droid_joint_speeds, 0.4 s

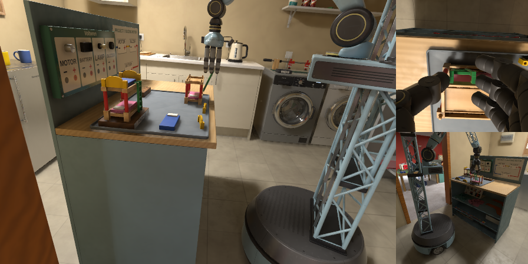R joints 15 30 17 116 -15 36 -102, 639 -16 999, -1 0 -100, -39 92 0, 35, tips 0 -29 176, 30 27 178, 0 29 178, -30 26 178. Torso joints 578. Base. Camera 184 1088 1139, 38 -83 -40, -89 -44 8

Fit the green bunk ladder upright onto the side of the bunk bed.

[-0.08, 0.13, 0.00, -0.22, -0.02, 0.10, 0.06, 0.87, 0.000, 0.000, 0.000, 0.000, 0.000, 0.000, 0.000, 0.000, 0.000, 0.000, 0.000, 0.000, 0.000, 0.000, 0.000, 0.000]
